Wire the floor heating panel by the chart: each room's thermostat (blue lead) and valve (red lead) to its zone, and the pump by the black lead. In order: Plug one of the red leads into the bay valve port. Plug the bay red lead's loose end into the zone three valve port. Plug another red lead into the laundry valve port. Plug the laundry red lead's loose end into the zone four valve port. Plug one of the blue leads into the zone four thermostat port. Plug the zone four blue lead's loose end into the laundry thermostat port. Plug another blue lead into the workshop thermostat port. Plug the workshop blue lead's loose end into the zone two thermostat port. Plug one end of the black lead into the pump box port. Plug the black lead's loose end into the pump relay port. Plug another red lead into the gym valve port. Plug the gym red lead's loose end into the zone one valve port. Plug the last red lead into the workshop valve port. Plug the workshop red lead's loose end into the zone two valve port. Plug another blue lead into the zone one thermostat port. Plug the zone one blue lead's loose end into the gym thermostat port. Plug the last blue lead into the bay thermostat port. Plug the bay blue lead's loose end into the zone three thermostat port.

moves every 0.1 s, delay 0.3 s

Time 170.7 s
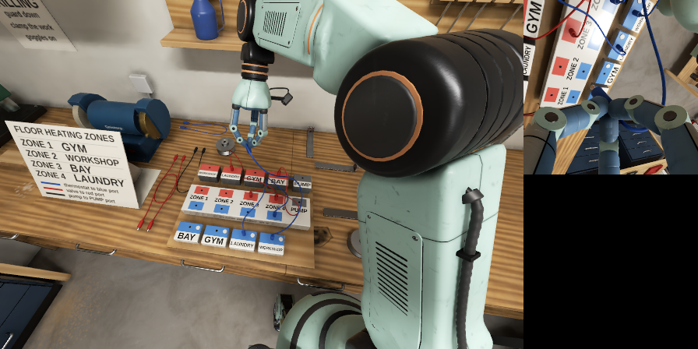C556 R491589334488589455478454414001t500489648i507502643m493502643e534524281

R469545483491497502500
R471544485492497502500
R474542487493497502500
R480541490494498501500
R486539493496498501500
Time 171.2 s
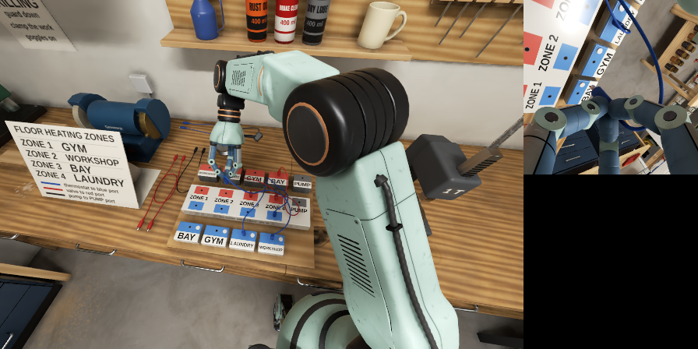C556 R473612324488578439487438423001t500489648i507502643m493502643e523536290

R493533496498499501500
R497527498
R500519500
R500512500
R500506500
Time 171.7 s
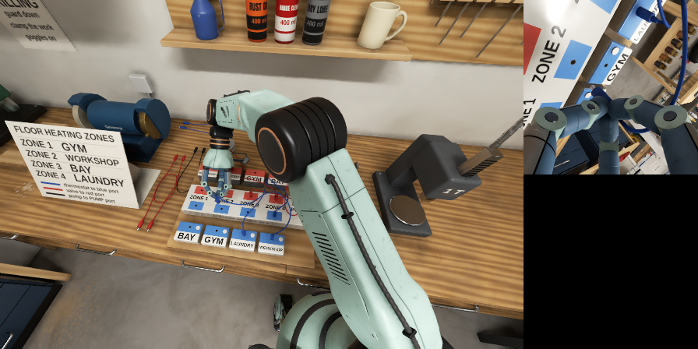C556 R465632320490573432491431428001t500489648i507502643m493502643e515549296

R500502500
hold
hold
R500503500500500499500
R501506500501500498500
R501509501501500498500
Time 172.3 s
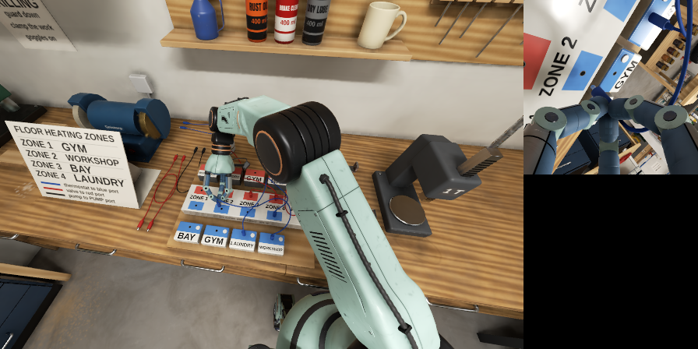C556 R465637320489573433491432428001t500489648i507502643m493502643e514551298

R501509501
R500509501500500499500
R500507500
R500505500
R500503500
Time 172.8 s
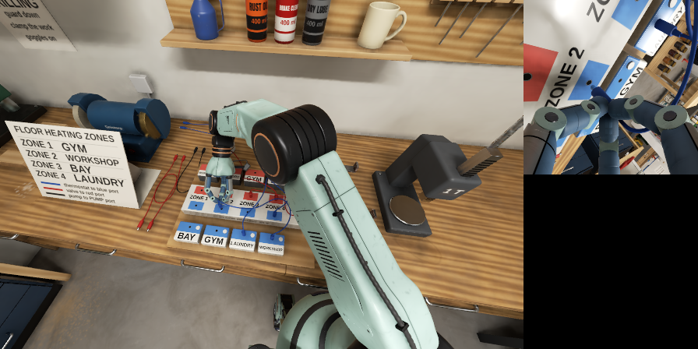C556 R465641321491574433489433427001t500489648i507502643m493502643e513553298

R500503500
R500502500
hold
hold
R500503500
